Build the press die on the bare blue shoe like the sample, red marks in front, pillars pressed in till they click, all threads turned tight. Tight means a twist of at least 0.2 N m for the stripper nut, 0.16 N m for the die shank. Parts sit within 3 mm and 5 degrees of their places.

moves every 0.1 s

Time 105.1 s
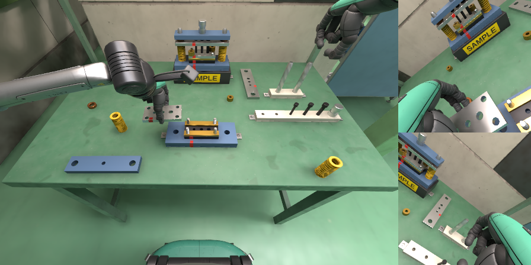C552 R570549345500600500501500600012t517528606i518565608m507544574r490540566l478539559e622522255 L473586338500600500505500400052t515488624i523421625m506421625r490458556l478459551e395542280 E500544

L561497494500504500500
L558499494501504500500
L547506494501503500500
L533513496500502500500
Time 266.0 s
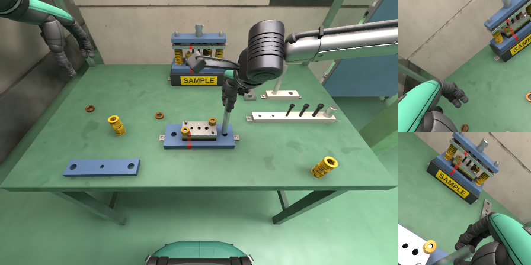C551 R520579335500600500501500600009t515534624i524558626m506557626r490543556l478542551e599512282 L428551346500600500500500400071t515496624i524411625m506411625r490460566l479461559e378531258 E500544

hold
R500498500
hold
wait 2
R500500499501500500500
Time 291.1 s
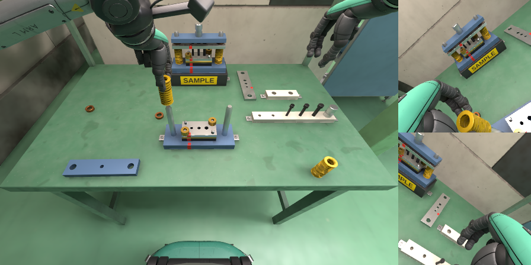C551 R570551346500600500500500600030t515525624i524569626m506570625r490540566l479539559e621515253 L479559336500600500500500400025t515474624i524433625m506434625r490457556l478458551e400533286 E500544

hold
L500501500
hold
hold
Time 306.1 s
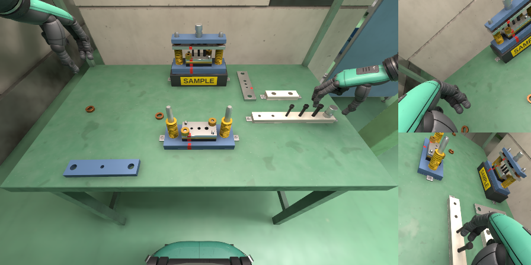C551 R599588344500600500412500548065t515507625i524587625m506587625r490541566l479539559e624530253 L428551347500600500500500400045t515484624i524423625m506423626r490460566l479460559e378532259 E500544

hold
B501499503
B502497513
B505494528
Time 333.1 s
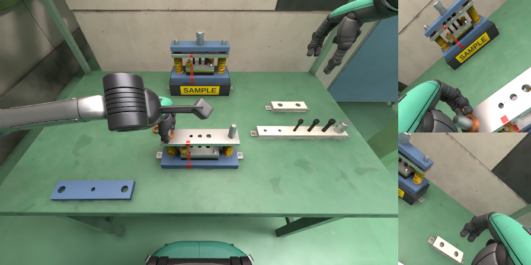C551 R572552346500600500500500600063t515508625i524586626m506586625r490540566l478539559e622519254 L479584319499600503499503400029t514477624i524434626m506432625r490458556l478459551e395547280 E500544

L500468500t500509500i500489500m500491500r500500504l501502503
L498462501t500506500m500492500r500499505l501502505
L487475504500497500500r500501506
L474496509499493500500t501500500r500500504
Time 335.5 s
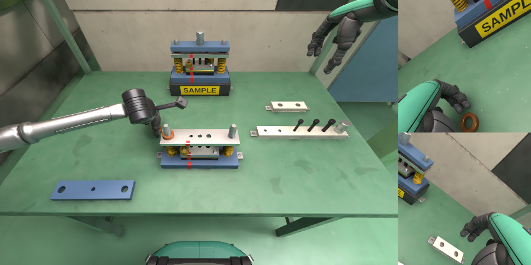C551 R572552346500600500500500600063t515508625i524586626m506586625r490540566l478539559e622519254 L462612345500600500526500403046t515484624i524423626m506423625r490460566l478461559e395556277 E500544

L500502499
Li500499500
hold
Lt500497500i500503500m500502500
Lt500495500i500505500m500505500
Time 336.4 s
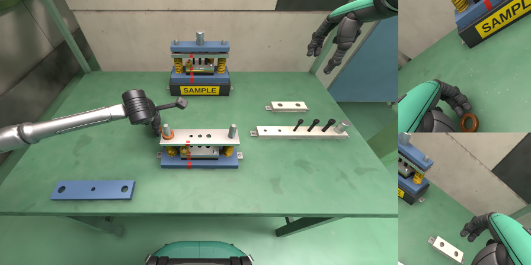C551 R572552346500600500500500600063t515508625i524586626m506586625r490540566l478539559e622519254 L462612345500600501526501403033t515477624i524428626m506431625r490460566l478461559e395556277 E500544

Lt500496500i500507499m500505500
Lt500496500i500507499m500505500
Lt500496500i500506500m501500500
Lt500499500i499500500m500501500
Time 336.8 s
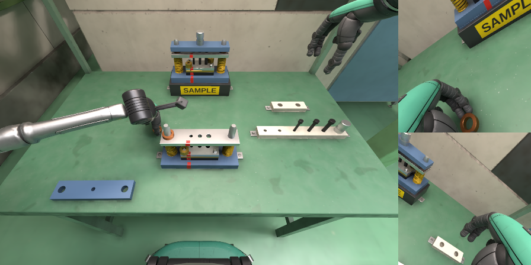C551 R572552346500600500500500600063t515508625i524586626m506586625r490540566l478539559e622519254 L462612345500600500526500403027t515475625i524434626m507433625r490460566l478461559e395556277 E500544

Lt500492498i499502499m500504498r500500499l501500499
Lt501485496i499506498m499508497r500500497l501500497
L499501500t502480494i499509497m499510496
L499495500r500500497l501500497
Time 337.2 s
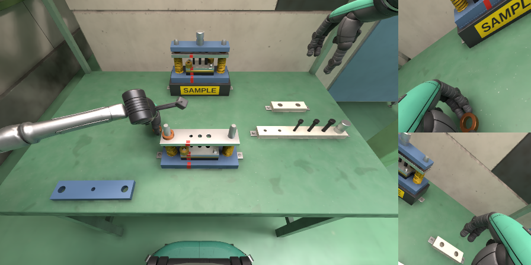C551 R572552346500600500500500600063t515508625i524586626m506586625r490540566l478539559e622519254 L462612345500600500526500403024t516473624i524434625m506434625r490460563l479461557e395556277 E500544

L501487500500501500500i499510498m500510497r500500497l501500498
L511475499500502500500t501482495l500500498
L523467499500503500500r500500497l500500498
L537465498500504500500
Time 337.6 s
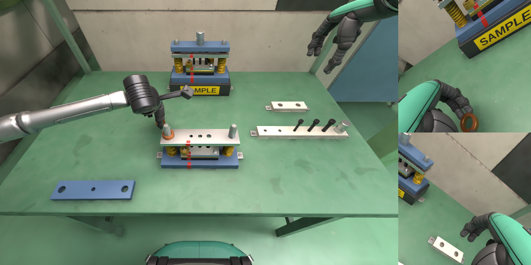C551 R572551346500600500500500600063t515508625i524586626m506586625r490540566l478539559e622519254 L469601345500600500523500403024t516473624i524434625m506434625r491460560l479461554e397554280 E500544

L547467498500505500500i498509497m500510496r500499497l500499498
L551469496500506500500
L552469492500506500500
L550468486500505500500r499499499l500499499
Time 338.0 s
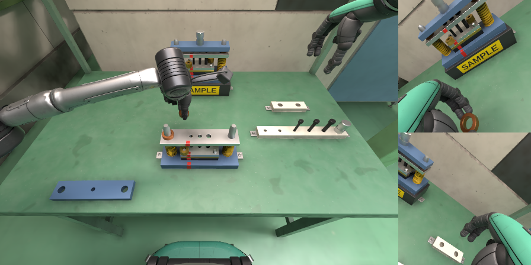C551 R572552346500600500500500600063t515508625i524586626m506586625r490540566l478539559e622519254 L488590342500600500515500401024t516473624i524435625m506435625r491459557l479460552e411551290 E500544

L548468481500505500500
L545469475500506500500e533482517
L542469470500506500500r500499499l500499499e530472515
L539470466500505500500e529464512
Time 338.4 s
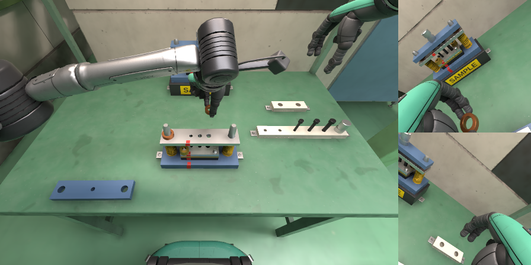C552 R572551346500600499500501600063t515508625i524586626m506586625r490540566l478539559e622519254 L510575330500600500506500400024t516473624i524435625m506435625r490458556l478458551e425542298 E500544

L536473465500505500500e528460509
L529486469500505500500e523472505
L521500477500504500500e517485502
L511507489e508491501
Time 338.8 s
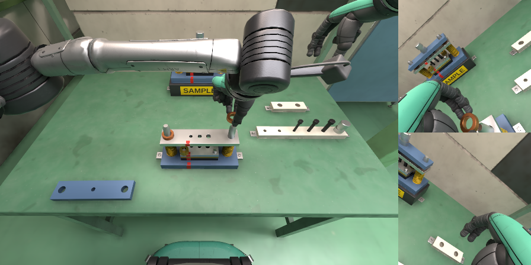C551 R572552346500600500500500600063t515508625i524586626m506586625r490540566l478539559e622519254 L521571319500600501500501400024t516473624i524435625m506435625r490458556l478458551e436531301 E500544

L503510497499501499500e501495500
L500507500e498499500
hold
hold
hold
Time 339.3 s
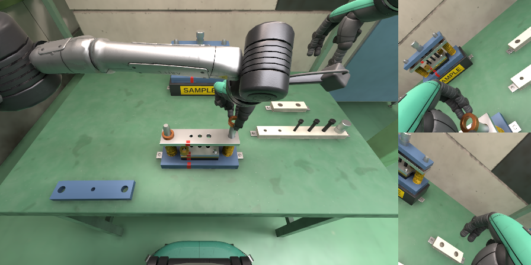C551 R572551346500600500500500600063t515508625i524586626m506586625r490540566l478539559e622519254 L522573318500600500500500400024t516473624i524435625m506435625r490458556l478458551e436529301 E500544

L500505499501500501500t500481495r500499500
L500511499502500502500
L500513499
L500514499
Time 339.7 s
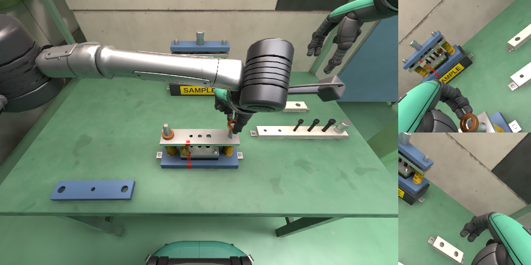C551 R572552346500600500500500600063t515508625i524586626m506586625r490540566l478539559e622519254 L522576318499600501500501400024t515473624i524435625m506435625r490457556l478458551e437530301 E500544

L500518500
L500520500
L499516500
L499511499
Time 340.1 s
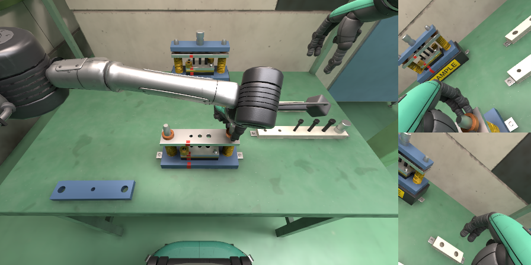C551 R572552346500600500500500600063t515508625i524586626m506586625r490540566l478539559e622519254 L522584318499600501500501400024t515474624i524435625m506435625r490457556l478458551e437533301 E500544

L500506499
hold
hold
R502509498500502500500t500502500i500499500m501497500 L499499500t501486496i499506498m500507497
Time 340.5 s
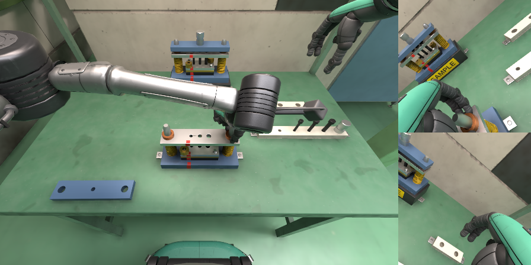C551 R572552346500600500500500600063t515508625i524586626m506586625r490540566l478539559e622519254 L522586318499600501500501400024t515473624i524435625m506435625r490457556l478458551e437534301 E500544

R506520495500504500500t500508500i500493500m501492500 Lt500495499i500502499m500503499
R510534492500506500500t500511500i500490500m500488500 L500498500t500501500i500499500m500499500
R513544490500509500500t500511500i500489500m500488500 L500497500m500499500
R515552489500511500500t500510500i500489500m500493500 L500490500t500502500i500498500m500498500
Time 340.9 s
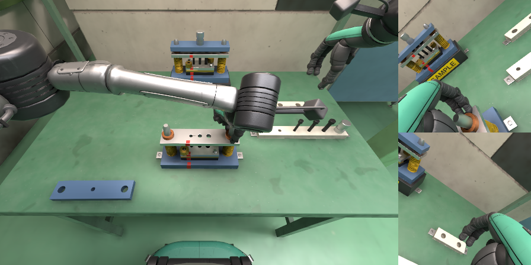C551 R576565343500600500509500600042t515518625i524576626m506574625r490540566l478539559e625524250 L522585318499600501500501400027t515475624i524433625m506433625r490457556l478458551e437534301 E500544

R515555488500511500500t500503500i500494500m500495500 L500480500t500502500i500498500m500498500
R512552490500510500500t500503500i500495500m500496500 L500468500t500505500i500495500m500494500r500501501l500501501
R510545492500509499500t500503499i500496499m500497499 L497460501t500507500i500492500m500492500r500500503
R505532495501506499500t501514497i499492498m500493498r500501498l501500498 L483462505r500501504l501502505
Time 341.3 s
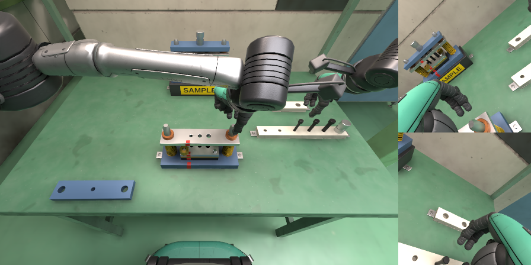C551 R581587339500600499524501597030t515523624i524568626m506568625r490540566l478539559e626530246 L521573318499600502500502400037t515480624i524428625m506427625r490458557l478459552e436528301 E500544

R501521498t500502500i500499500m500499500r500501500l501500500 L467469510t500503500l501501503
R499509500i500503501m500502501r500500501 L454478514r500503504l501502504e457498490
Rm500503501e499497502 L448486515r500502504l500501504e450502485
Ri500502500 L445490516499500500500
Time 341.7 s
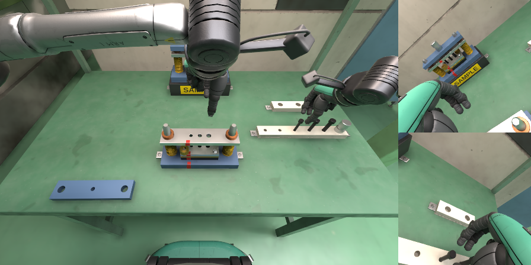C552 R582593338500600500526500596027t515526624i523568626m506568625r490540566l479539559e626531246 L504563324499600502499502400044t515483624i524424625m506424625r490460563l479461557e419525296 E500544

L446490516r500500502l500500503
L446491516r500500502
L446491516
R500500500 L446491517
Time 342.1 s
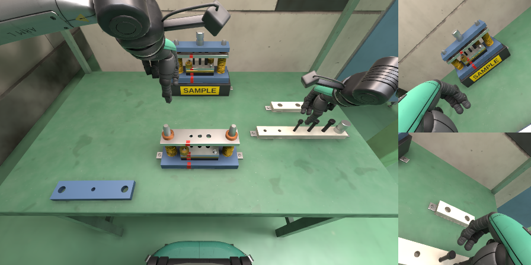C551 R581593339500600500526500596027t515526624i524568625m506568625r490540566l479539559e626530246 L483559330499600501499501400044t515483624i524424625m506424625r490460565l479461559e398526285 E500544

L445491517499500499500
L445490517
L445490516
L446491516
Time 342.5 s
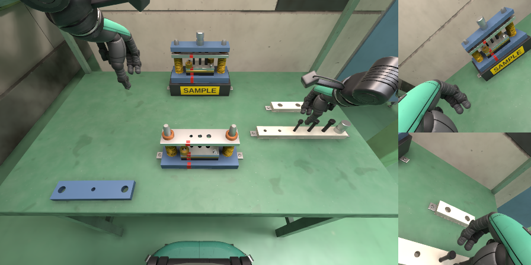C551 R582593339500600500526500596028t515526624i524568625m506568625r490540566l479539559e626530246 L456555338500600501499501400044t515483624i524424625m506424625r490460566l479461560e385528270 E500544

L447491516
L450491516
L456492514
L467495510
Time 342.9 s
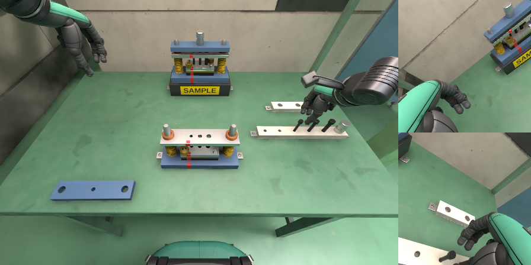C551 R582593339500600500526500596028t515526624i524568625m506568625r490540566l479539559e626530246 L435551345500600500499500400044t515483624i524424625m506424625r490460566l479461560e379529261 E500544

L479496507
L490498503500499500500
L497499501
L500500500500500500500
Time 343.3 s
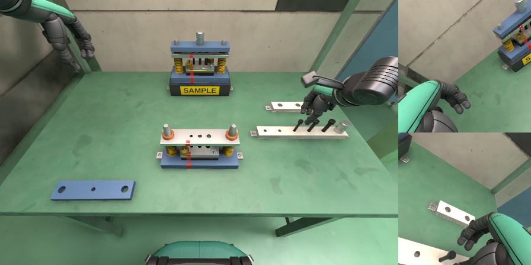C551 R581593339500600500526500596028t515526624i524568625m506568625r490540566l479539559e626530246 L429550347500600500500500400044t515483624i524424625m506424625r490460566l479461560e378529259 E500544

hold
hold
R498501502
R496504503499500501500
R497512502
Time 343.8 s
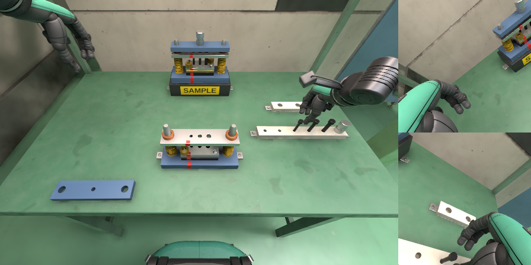C551 R581593339500600500526500596028t515526624i524568625m506568625r490540566l479539559e626530248 L429551347500600500500500400044t515483624i524424625m506424625r490460566l479461560e378529259 E500544

R499518501
R500514500
hold
L500499499
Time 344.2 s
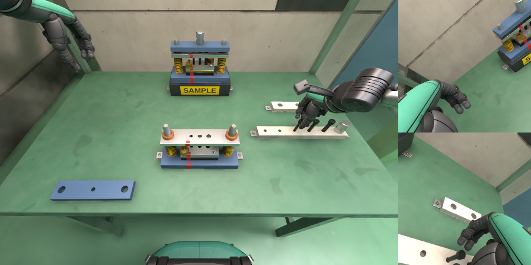C551 R580599339499600499526501596028t515526624i524568625m506568625r490540566l479539559e625531249 L429551347500600500500500400044t515483624i524424625m506424625r490460566l479461560e378529259 E500544

hold
Rt500503500i500497500m500497500
Rt500506500i500495500m500495500
Ri500495500m500495500
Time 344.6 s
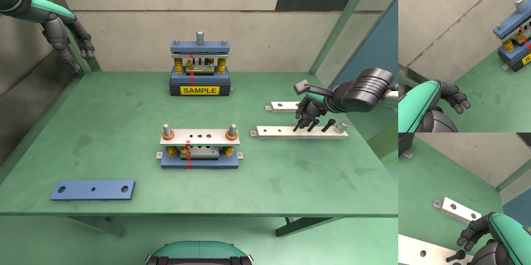C551 R580599339499600499526501596022t515528624i524566626m506565625r490540566l479539559e625531249 L429550346500600500500500400044t515483624i524424625m506424625r490460566l479461560e378529259 E500544

Rt500505500i500495500m500495500
Rt500504500i500495500m500495500
Rt500504500i500495500m500495500
Rt500504500i500494500m500495500
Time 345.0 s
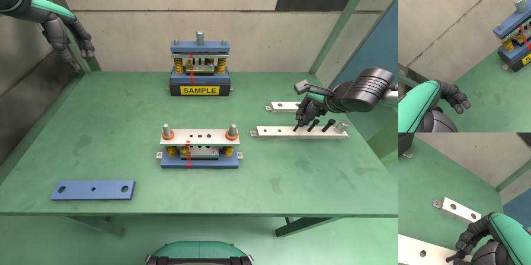C551 R580599339499600499526501596010t515534625i524560626m506559625r490540566l479539559e625531249 L429550346500600500500500400044t515483624i524424625m506424625r490460566l479461560e378529259 E500544

Rt500505500i500494500m500495500
Rt500501499i500499499m500499499
Rt500506498i499498499m500498499r500500499
Rt501511496i499497498m499496498r500500497l500500498
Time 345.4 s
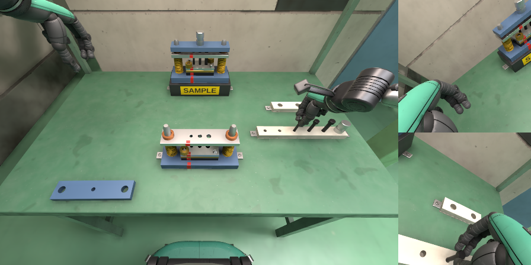C551 R580599339499600499526501596008t515535625i524557626m507557625r490540566l479539559e625531249 L429550346500600500500500400044t515483624i524424625m506424625r490460566l479461560e378529259 E500544

Rt501513496i499495498m499495497
R500497500t501511496i499494498r500500497l500500497
R500484500m500494498r500500497
R497470500t500510497m500495498r500500497l501500498
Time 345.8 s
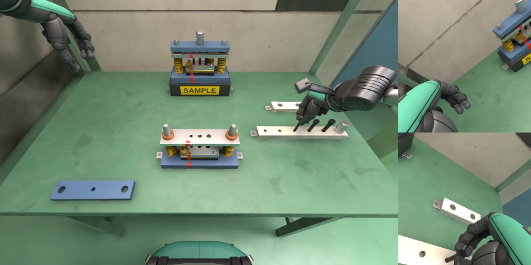C551 R580598339499600499526501596005t516537624i524557625m506557625r490540563l479540557e625531248 L429550346500600500500500400044t515483624i524424625m506424625r490460566l479461560e378529259 E500544

R482465500500499500500r500500497l501501498
R465468500500497500500
R451475502500495500500i499494498r500500497l500500498e489483529
R444481502500495500500e483481535
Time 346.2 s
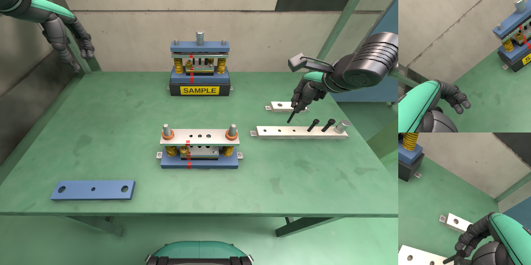C551 R567583340499600500523501597005t516536624i524557625m506557625r491540559l479540554e623526255 L429550346500600500500500400044t515483624i524424625m506424625r490460566l479461560e378529259 E500544

R441484500500495500500r499501498l500500498e479482538
R440485498500496500500e476484538
R441485494500496500500e473484536
R441486490500495500500r500501499l500501499e471484533
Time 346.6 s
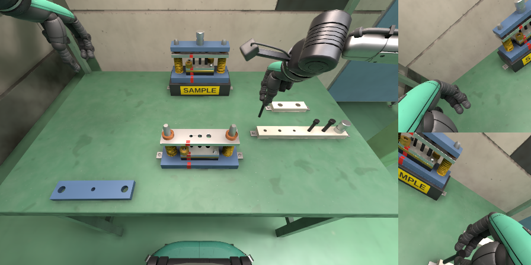C551 R546577339500600500517500599005t516536624i524557625m506557625r490541557l479540552e613519271 L429550346500600500500500400044t515483624i524424625m506424625r490460566l479461560e378529259 E500544

R442485486500495500500e470485530
R443486481500495500500e468484527
R445486476500495501500r500502499l500501499e465484524
R447486473500495501500
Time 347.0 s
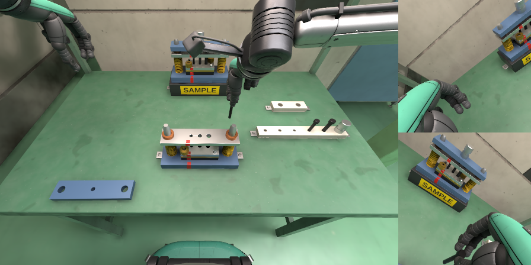C551 R518571330501600500509500600005t516536624i524557625m506557625r490542556l478542551e599512283 L429550346500600500500500400044t515483624i524424625m506424625r490460566l479461560e378529259 E500544

R448486471500495500500
R450490471500495500500
R459499477500496500500e466491514
R471508483500497500500
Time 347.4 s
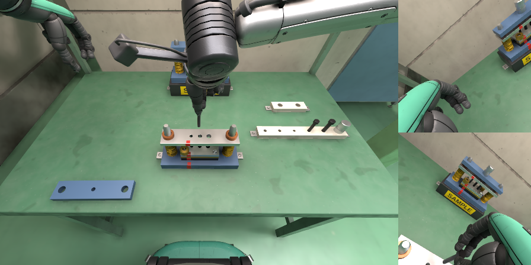C551 R498568319501600500502500600005t516536624i524557625m506557625r490543556l478542551e583507291 L429551346500600500500500400044t515483624i524424625m506424625r490460566l479461560e378529259 E500544

R486512491
R497511497
R501506500
hold
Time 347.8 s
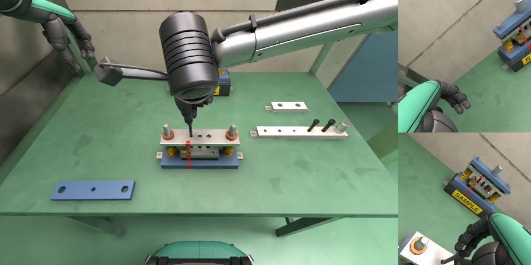C551 R494572317501600500501500600005t516536624i524557625m506557625r490543556l478542551e578508293 L429551346500600500500500400044t515483624i524424625m506424625r490460566l479461560e378529259 E500544

R500500500
hold
R500500500
R501502500501500501500
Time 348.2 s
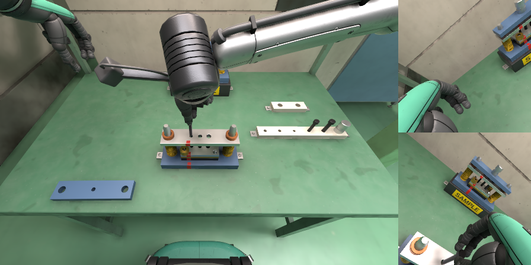C551 R494572317501600500501500600005t516536624i524557625m506557625r490543556l478542551e579508293 L429551346500600500500500400044t515483624i524424625m506424625r490460566l479461560e378529259 E500544

R501504500
R500505500501500500500
R500505500501500500500
R500505499
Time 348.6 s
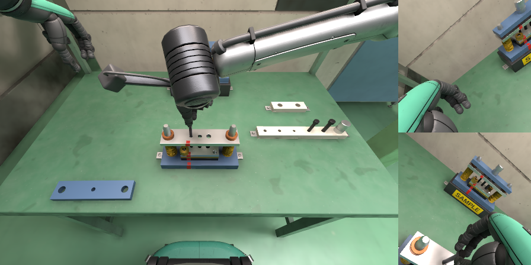C551 R494574317500600502501498600005t516536624i524557625m506557625r490543556l478542551e579509293 L429551346500600500500500400044t515483624i524424625m506424625r490460566l479461560e378529259 E500544

R500505499
R500505500
R500505500
R500505500
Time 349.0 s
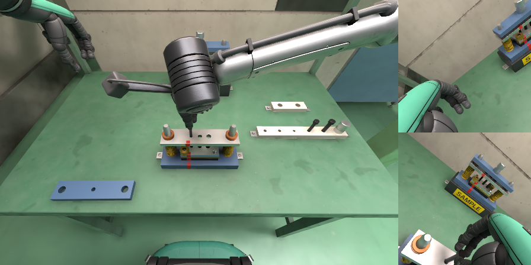C551 R494576317500600502501498600005t516536624i524557625m506557625r490543556l478542551e578510293 L429551346500600500500500400044t515483624i524424625m506424625r490460566l479461560e378529259 E500544

R500505500
R500505500
R500505500
R500505500i498493498
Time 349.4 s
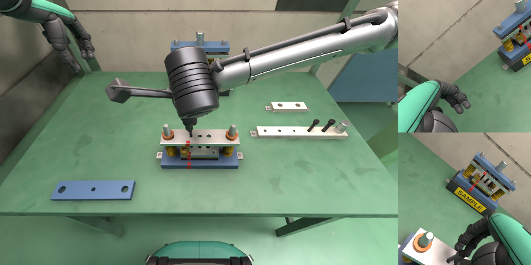C551 R494579317500600502501498600005t516536624i524557625m506557625r490543556l478542551e578512294 L429551346500600500500500400044t515483624i524424625m506424625r490460566l479461560e378529259 E500544

R500505499
R500505499
R500506500
R500505500
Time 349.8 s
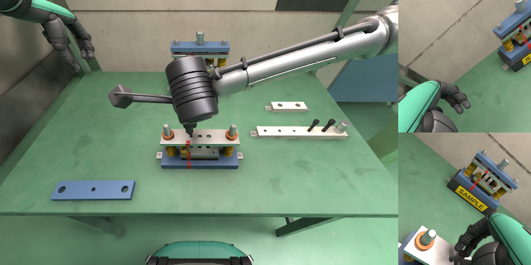C551 R494581317500600502501498600005t515536624i524556626m506557625r490543556l478542551e578513294 L429551346500600500500500400044t515483624i524424625m506424625r490460566l479461560e378529259 E500544

R500505500e498499501
R500505500
R500505500
R500505499
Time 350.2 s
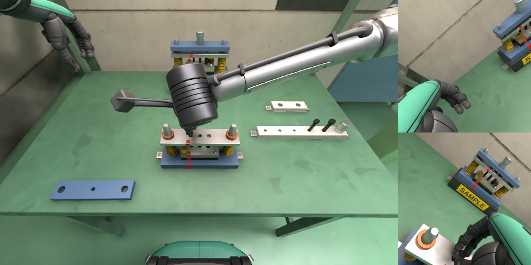C551 R494583317500600502501498600005t515536624i524556626m506557625r490543556l478542551e577513295 L429550346500600500500500400044t515483624i524424625m506424625r490460566l479461560e378529259 E500544

R500505499
R500505500
R500505500
R500505500
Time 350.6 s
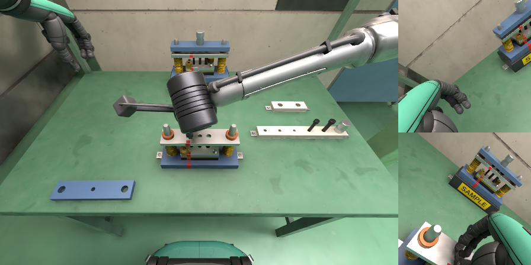C551 R494586317500600502501498600005t515536624i524556626m506557625r490543556l478542551e577514295 L429550346500600500500500400044t515483624i524424625m506424625r490460566l479461560e378529259 E500544

R500505500
hold
hold
hold
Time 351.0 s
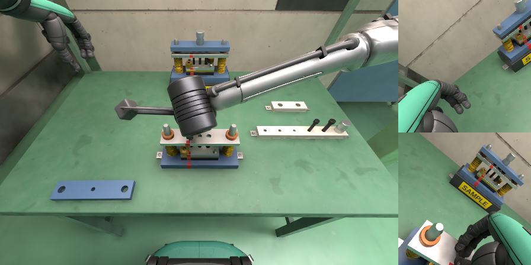C551 R494587317500600502501498600005t515536624i524556626m506557625r490543556l478542551e576515295 L429550346500600500500500400044t515483624i524424625m506424625r490460566l479461560e378529259 E500544

Rt500505499i499497499m500498499
Rt500499500i500499500m500499500
R501498500i500501500m500501500
R501496500t500499500i500502500m500502500
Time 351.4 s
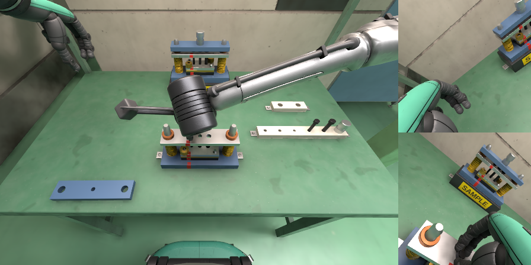C551 R494587317500600502501498600008t515534625i524557626m506557625r490543556l478542551e577515295 L429550346500600500500500400044t515483624i524424625m506424625r490460566l479461560e378529259 E500544

R500487499t500499500i500503500m500503500
R502478500t500498500i500503500m500503500
R515475507500504500500t500492500i500509500m500508500r500498504l500498503e514488491
R531479515500508500500t500491500i500510500m500509500r500499504e524491487
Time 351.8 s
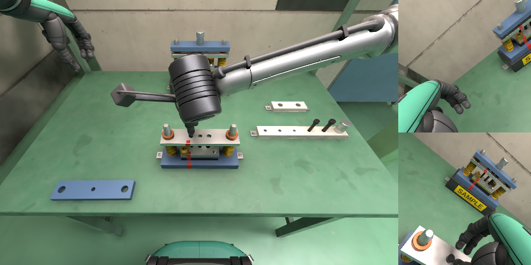C551 R495581317500600502502498600013t515533625i524560626m506561625r490543556l478542551e580512293 L429550346500600500500500400044t515483624i524424625m506424625r490460566l479461560e378529259 E500544

R545488521500511500500r500498507l501498506e535496483
R553498524500513500500l501500504e539502481
R556502526500513500500r500500503l501500502e536507480
R556502525500512500500r500500502l500500502e534507478
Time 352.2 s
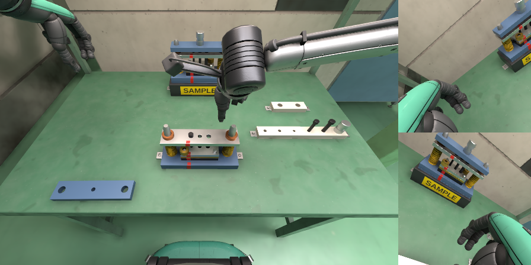C551 R517577328500600502521498598030t515525624i524570626m506569625r490541563l479540557e595512285 L429550346500600500500500400044t515483624i524424625m506424625r490460566l479461560e378529258 E500544

R556503522499511500500r500500502
R557502519500511500500l500500502
R559503515500510499500r500500502
R560503512500508499500l500500501e529510469
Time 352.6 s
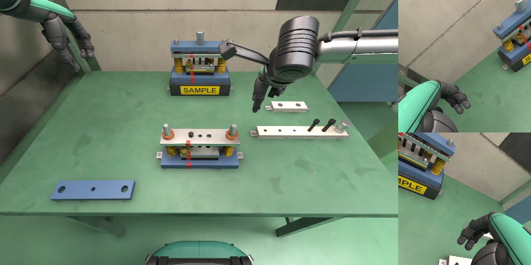C551 R542578336500600501536499593030t515524624i524570626m506569625r490541565l478540559e610517274 L429550346500600500500500400044t515483624i524424625m506424625r490460566l479461560e378529259 E500544

R561503508500507500500e526508466
R560502505500506500500l500499501
R560503501500504499500
R561503499500504499500
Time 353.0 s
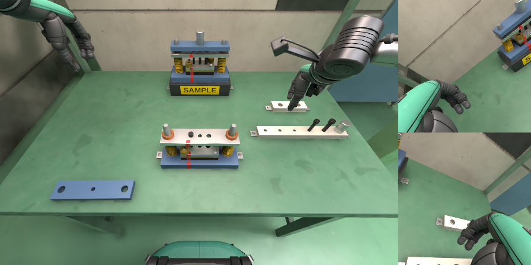C551 R568579339500600501544499590030t515524624i524570626m506569625r490541566l478539560e621522258 L429550346500600500500500400044t515483624i524424625m506424625r490460566l479461560e378529259 E500544

R561506498500504500500
R558509498499504500500
R544519498500503499500
R527527499500503499500
